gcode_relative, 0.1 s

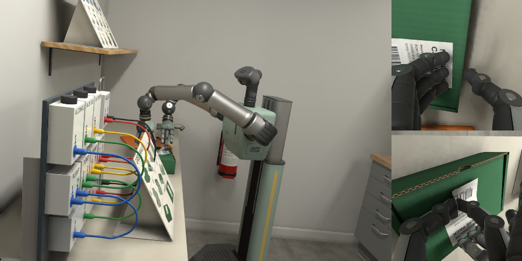R 478 -50 946, 10 58 -81, 16 80 58, 0, tips 0 -8 144, 23 86 142, 0 3 146, -23 77 145. L 587 -36 944, -12 2 -99, 99 -9 -12, 20, tips 0 20 145, 23 -18 146, 0 -18 147, -23 -18 146. Base. Camera 912 1725 1451, -31 -93 -21, -95 29 13

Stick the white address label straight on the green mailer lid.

T1 G91 G1 X0.0 Y0.0 Z0.0 A0.0 B0.0 C0.0 S0.4
T2 G91 G1 X-0.2 Y0.0 Z-2.5
